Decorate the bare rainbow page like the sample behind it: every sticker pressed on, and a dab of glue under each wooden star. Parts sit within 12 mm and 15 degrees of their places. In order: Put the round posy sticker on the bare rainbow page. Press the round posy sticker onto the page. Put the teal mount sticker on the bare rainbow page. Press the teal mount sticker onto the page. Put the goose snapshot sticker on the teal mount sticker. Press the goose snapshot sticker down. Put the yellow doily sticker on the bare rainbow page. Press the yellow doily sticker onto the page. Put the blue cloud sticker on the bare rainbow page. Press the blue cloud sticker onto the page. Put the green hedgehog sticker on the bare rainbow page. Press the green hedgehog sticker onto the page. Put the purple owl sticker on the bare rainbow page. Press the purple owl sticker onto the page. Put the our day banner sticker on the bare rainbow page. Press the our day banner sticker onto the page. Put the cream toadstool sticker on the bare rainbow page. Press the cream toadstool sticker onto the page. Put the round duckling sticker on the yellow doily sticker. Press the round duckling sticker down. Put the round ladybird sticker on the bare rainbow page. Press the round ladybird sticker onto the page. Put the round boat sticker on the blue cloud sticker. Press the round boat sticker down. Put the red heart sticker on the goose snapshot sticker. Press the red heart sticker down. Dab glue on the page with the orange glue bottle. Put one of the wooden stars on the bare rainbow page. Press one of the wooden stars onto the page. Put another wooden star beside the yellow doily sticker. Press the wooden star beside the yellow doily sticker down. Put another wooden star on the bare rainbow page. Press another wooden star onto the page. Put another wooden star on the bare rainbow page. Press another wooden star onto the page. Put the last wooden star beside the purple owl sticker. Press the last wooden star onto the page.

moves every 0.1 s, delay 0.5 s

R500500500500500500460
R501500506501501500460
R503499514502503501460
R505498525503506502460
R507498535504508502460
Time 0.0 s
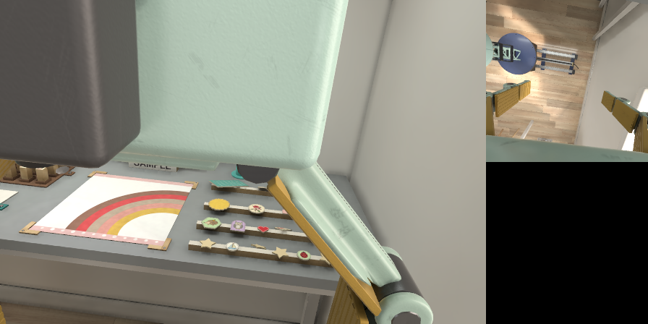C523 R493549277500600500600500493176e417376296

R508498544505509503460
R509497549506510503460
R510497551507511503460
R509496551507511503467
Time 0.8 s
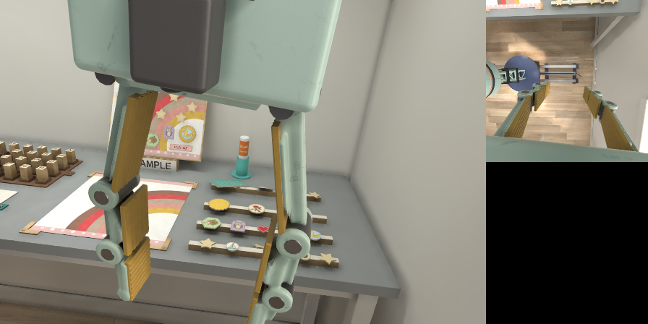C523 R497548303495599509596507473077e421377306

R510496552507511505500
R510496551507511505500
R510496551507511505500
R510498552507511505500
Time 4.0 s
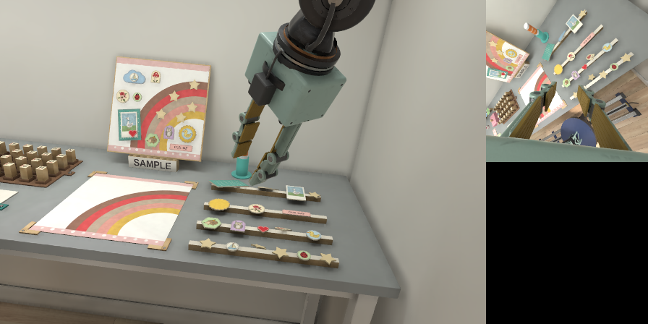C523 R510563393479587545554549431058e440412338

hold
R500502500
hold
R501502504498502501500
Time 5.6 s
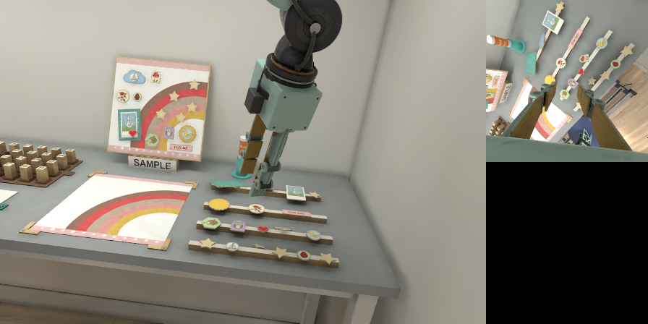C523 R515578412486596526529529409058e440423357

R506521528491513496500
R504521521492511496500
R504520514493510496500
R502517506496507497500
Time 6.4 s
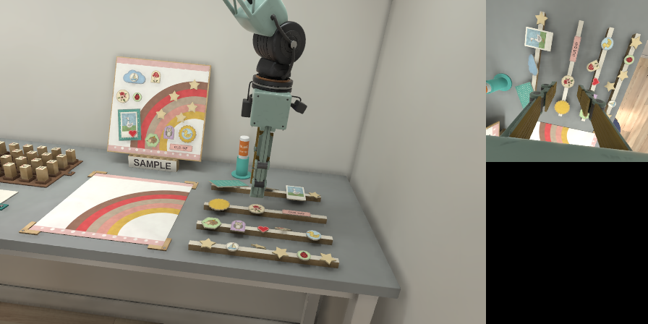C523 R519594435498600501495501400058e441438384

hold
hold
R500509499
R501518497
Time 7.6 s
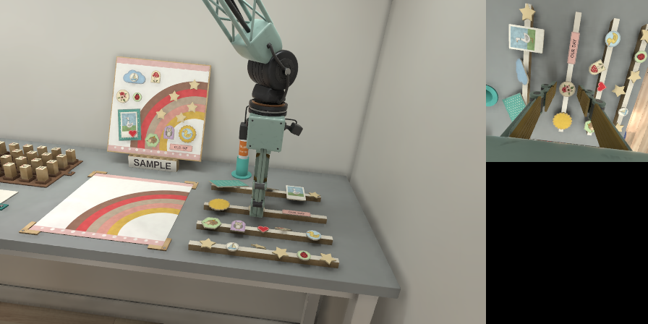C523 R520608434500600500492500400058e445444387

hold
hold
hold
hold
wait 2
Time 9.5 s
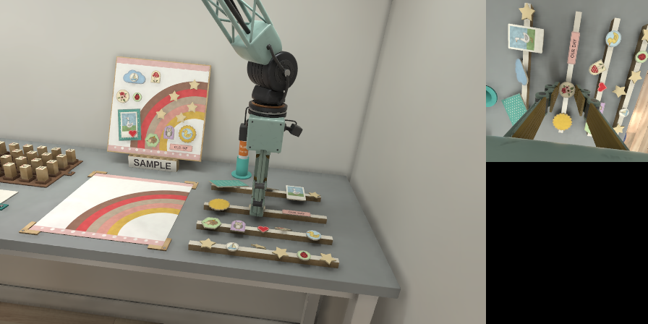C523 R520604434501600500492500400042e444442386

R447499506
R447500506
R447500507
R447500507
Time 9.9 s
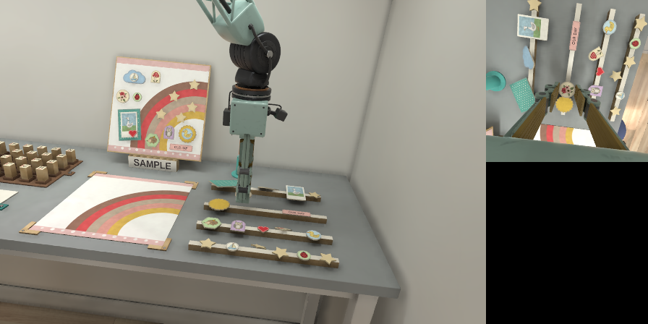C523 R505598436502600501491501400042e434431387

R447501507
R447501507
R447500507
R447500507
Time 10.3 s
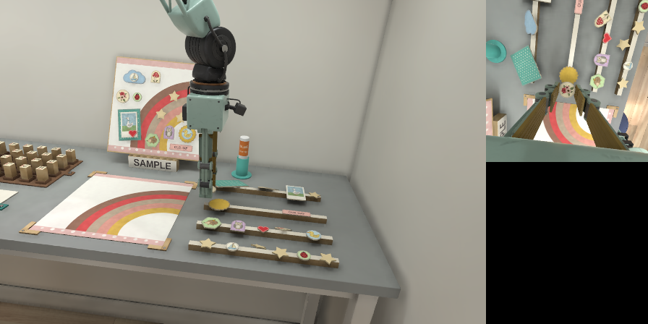C523 R481598438502600500491501400042e421423389

R447500506
R447500507
R446500507
R446501507
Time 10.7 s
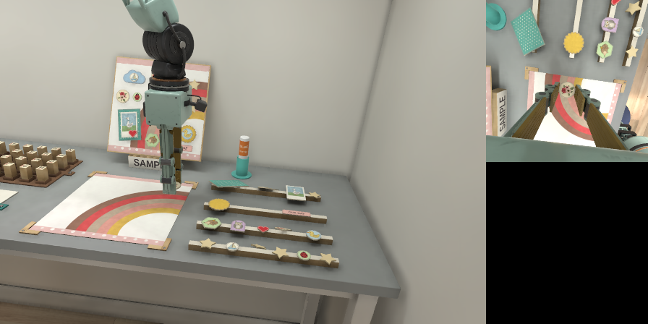C523 R458598440502600500492500400042e409416392

R447501507
R448503507
R450507507
R459516505
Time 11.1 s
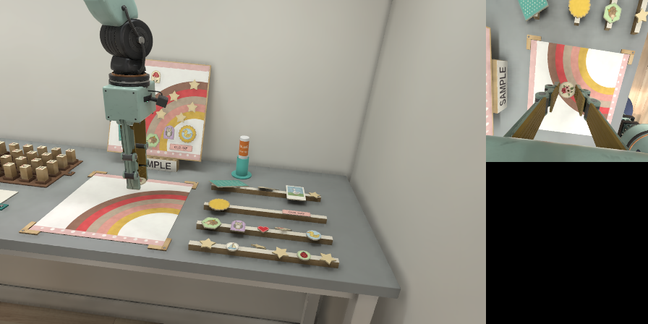C523 R434598442502600500491500400042e396411396

R471523504
R486524503
R495518501
R499511500
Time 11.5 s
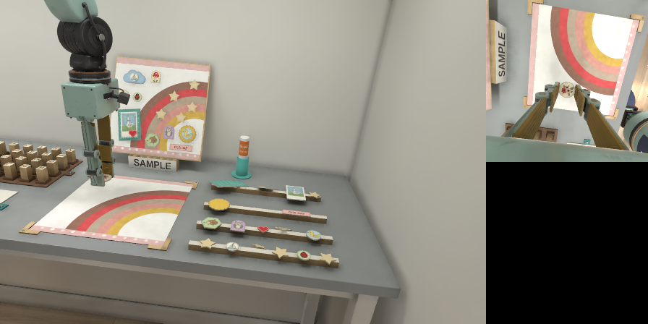C523 R411599444502600500491500400042e383409400

R500507501501500501510
R501503501501500500508
hold
R500502500
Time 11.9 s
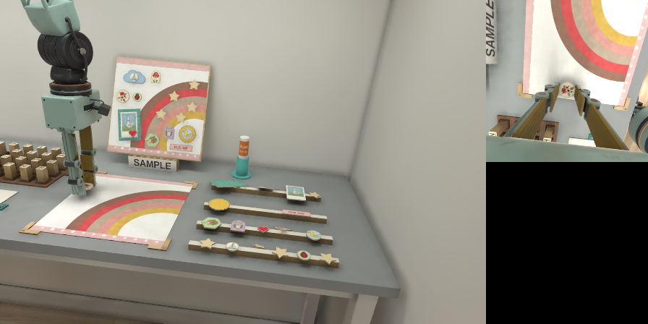C523 R403608445501600500492500400042e382414408

hold
hold
hold
hold
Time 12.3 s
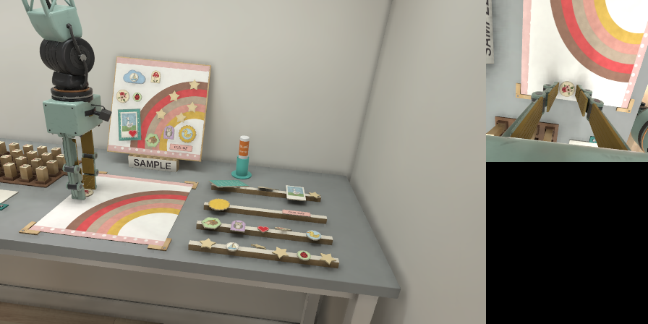C523 R403610445500600501492501400051e383414409

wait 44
R500497500
R500492500500500500490
R500493500500500500463
hold
hold
hold
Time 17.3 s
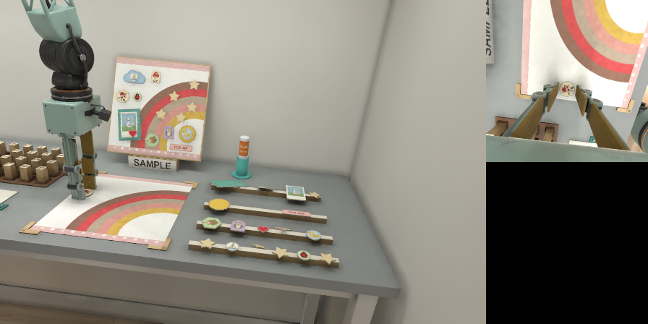C523 R403610445500600501492501400050e383414408

hold
R500501500
R500507500
R500513500
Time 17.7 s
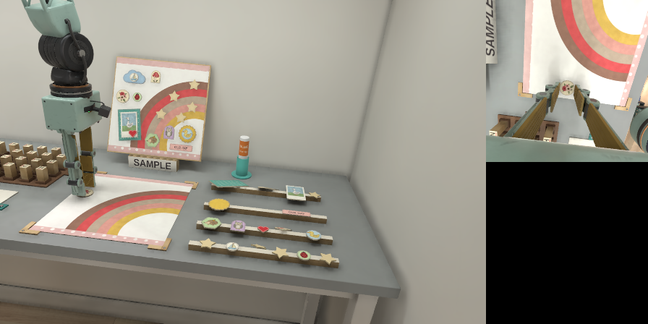C523 R403608445500600501492501400026e382413407

R500511500
hold
hold
R500498500
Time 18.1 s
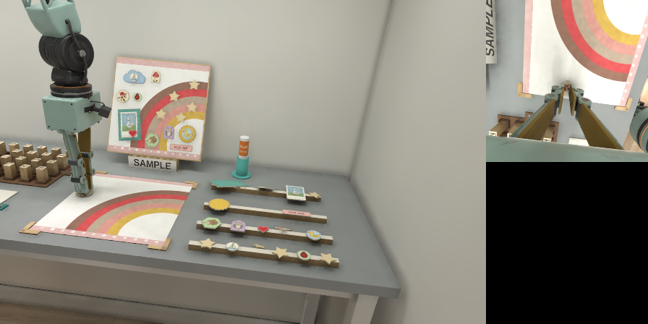C523 R403608445500600501492501400013e383414408

R500487500
R500473500500495500500
R500463500500489500540
R500455500500485500540
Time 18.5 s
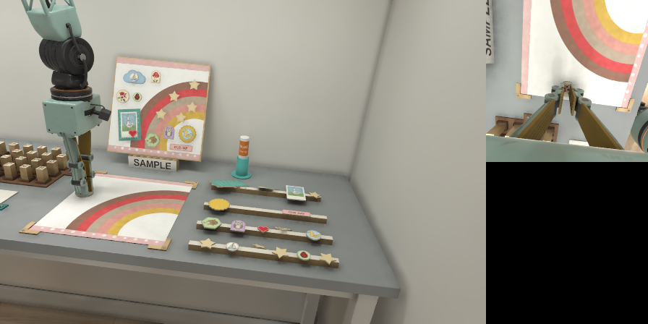C523 R403610445500600501492501400013e383414409

R501448500499483500540
R504446501499482500540
R510449502499482500540
R525459505499482501540
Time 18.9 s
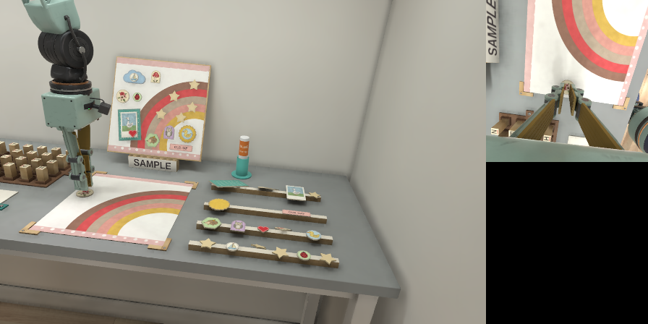C523 R403602445500600501497501400013e379408401

R539471509499482501540
R549487512499482500540
R552496512499482500540
R555501512500482499536
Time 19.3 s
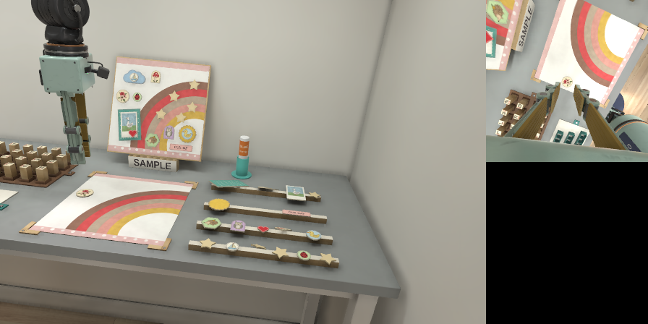C523 R404579446501600501523501403053e371396384

R555501512500482499500
R554500511500483498500
R554501513500483498500
R554501512501482498500
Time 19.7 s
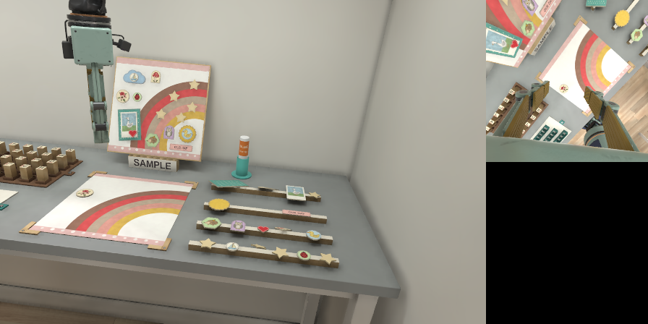C523 R421568450500600500549500413111e379398383

R555501512501482498500
R555501512501482498500
R555501512501482497500
R554501512501482497500
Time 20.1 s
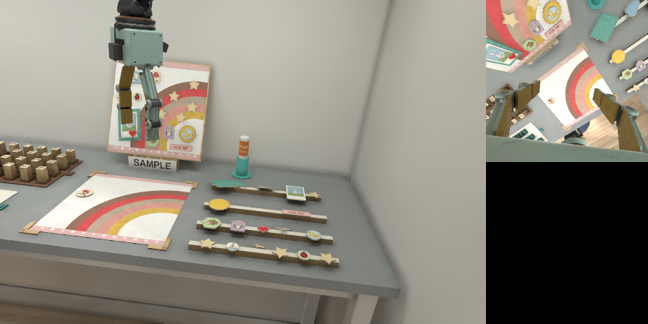C523 R445568456498600500570501429139e393406389

R554502512501482498500
R554504513501483498500
R552507512501483498500
R540514509501485497500
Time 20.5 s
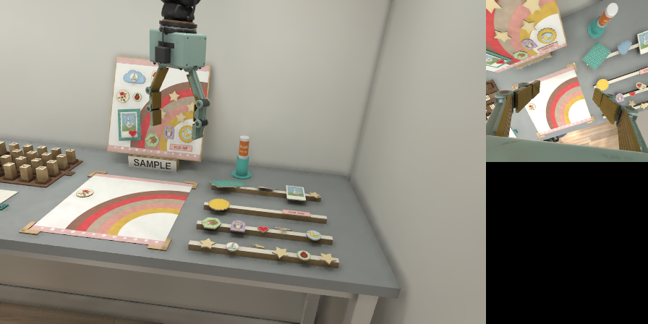C523 R468568462498600500587502451139e406415393

R527520506501489497500
R513518504501494497500
R505515503
R500508502
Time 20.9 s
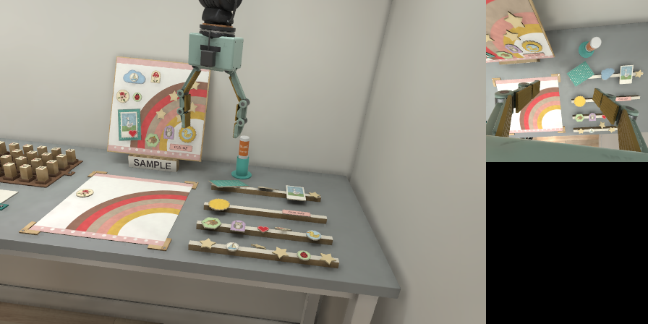C523 R491569468498600500597502477139e420428398

hold
hold
R500500500500500500500
R500501500
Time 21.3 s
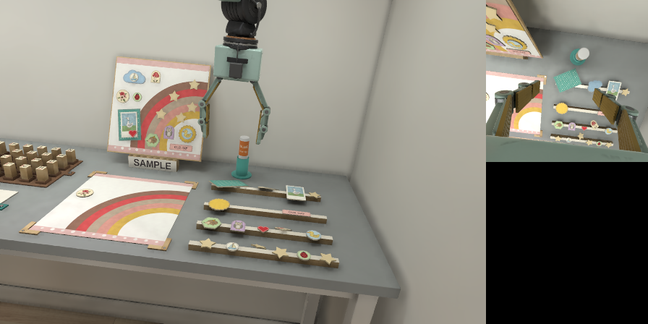C523 R501576471499600500600501491139e426434401

hold
R500502500
R500508500
R500517500
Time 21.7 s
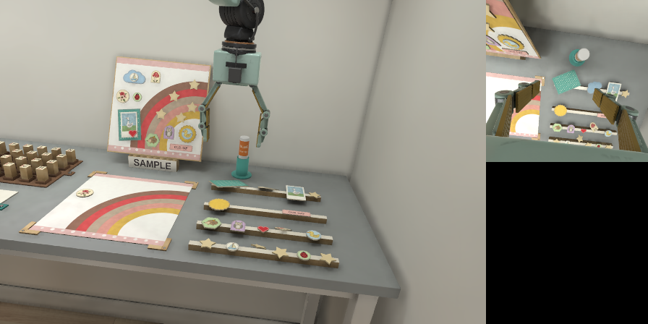C523 R501577471500600500600500491139e425434401

R500527501
R500535501
R500541501
R500544501
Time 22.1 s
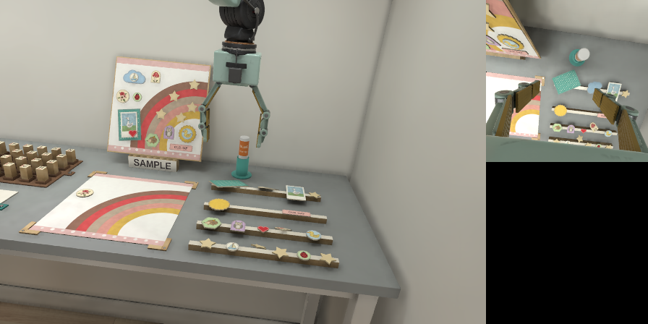C523 R501578471500600500600500491139e426435401

R500539501
R500531501
R499521500
R499514500
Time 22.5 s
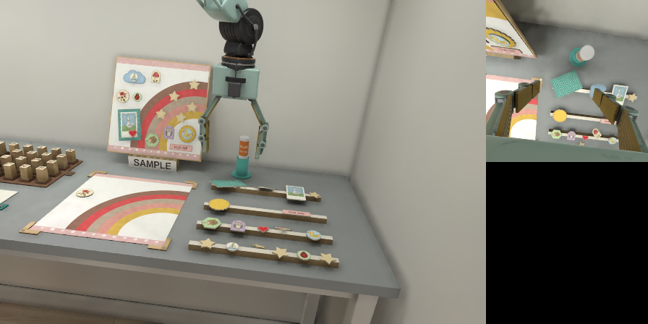C523 R501591471500600500600500491139e430442405

R500507500
R500504500
R500503498
R500501497
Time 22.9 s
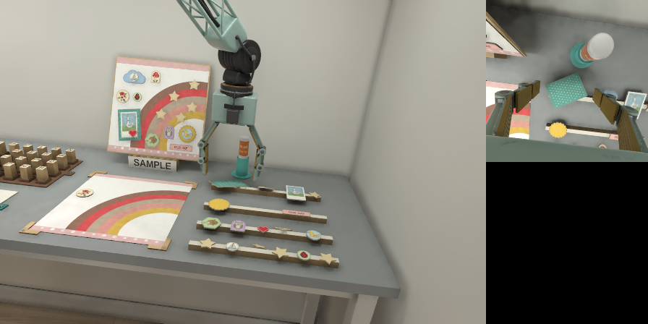C523 R501607472500600500600500491139e433449409

hold
hold
hold
R500500500500500500480
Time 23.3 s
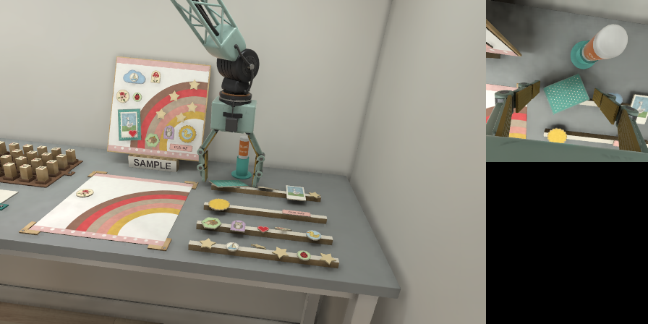C523 R500610471500600500600500491139e434450409

hold
hold
hold
hold
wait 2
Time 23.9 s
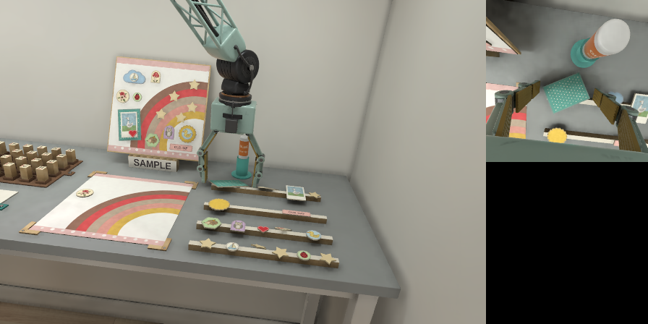C523 R501610471500600500600500491139e434450409

R500500500500500500494
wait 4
R499485500
R499471500
R499463499
R501466500
R501466500
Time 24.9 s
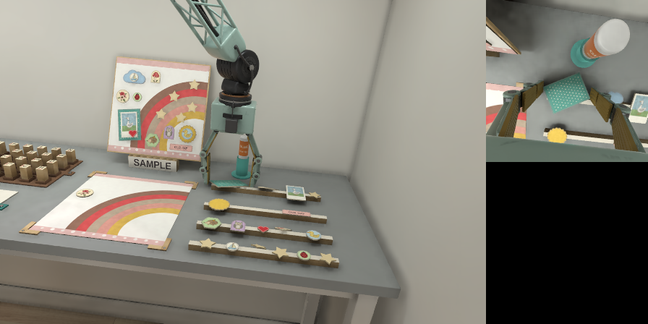C523 R501610471500600500600500491124e434450409

R500465500
R500467500
R500466500
R500466500
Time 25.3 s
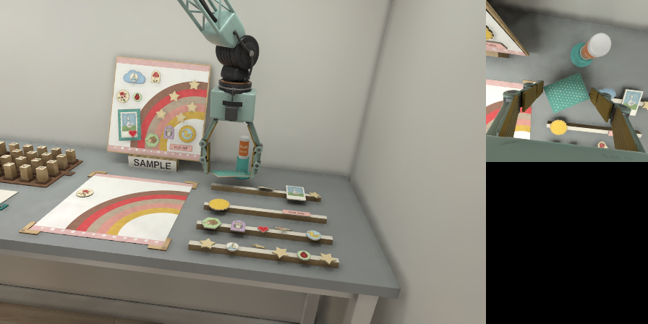C523 R500598471501600501600499491124e430442405

R498468499499501500500
R489481495499507500500
R479494490500513500500
R471499485500516500500
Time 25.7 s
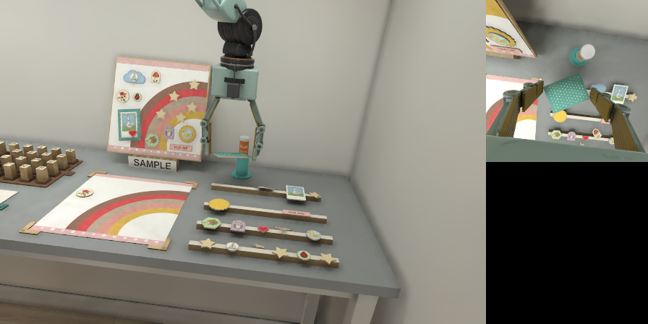C523 R500583471501600501600499491124e426435402

R466498482500518501500
R464498481499519502500
R464499481499519502500
R464501481499518502500
